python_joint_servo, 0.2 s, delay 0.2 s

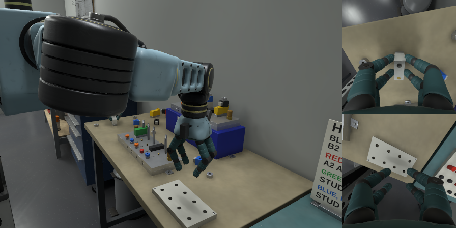R joints 93 108 -104 133 -99 82 -81, 297 -403 991, 0 0 -100, 27 -96 0, 32, tips 19 -24 131, 19 24 131, -19 24 131, -19 -24 131. L joints 85 59 -111 90 -93 64 13, 480 332 889, 0 0 -100, 94 -34 0, 17, tips 19 18 130, 19 -16 130, -19 -17 131, -19 17 131. Torso joints 780. Base. Camera -93 -752 1288, 64 71 -30, 74 -67 2
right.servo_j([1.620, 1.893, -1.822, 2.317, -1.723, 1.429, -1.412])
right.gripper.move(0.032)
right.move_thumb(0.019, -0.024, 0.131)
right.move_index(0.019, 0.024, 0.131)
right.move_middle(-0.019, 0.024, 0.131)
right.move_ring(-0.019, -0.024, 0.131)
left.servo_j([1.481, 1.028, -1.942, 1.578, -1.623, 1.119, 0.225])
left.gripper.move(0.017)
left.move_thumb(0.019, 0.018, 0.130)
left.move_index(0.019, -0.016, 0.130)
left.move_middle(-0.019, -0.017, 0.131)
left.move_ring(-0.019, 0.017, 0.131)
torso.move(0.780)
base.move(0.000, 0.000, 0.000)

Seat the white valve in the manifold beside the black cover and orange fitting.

right.servo_j([1.620, 1.893, -1.822, 2.317, -1.723, 1.428, -1.414])
right.gripper.move(0.031)
right.move_middle(-0.019, 0.023, 0.131)
left.servo_j([1.523, 0.985, -1.922, 1.685, -1.644, 1.182, 0.203])
left.gripper.move(0.002)
left.move_thumb(0.019, 0.005, 0.126)
left.move_index(0.019, 0.004, 0.122)
left.move_middle(-0.019, 0.005, 0.121)
left.move_ring(-0.019, -0.004, 0.121)
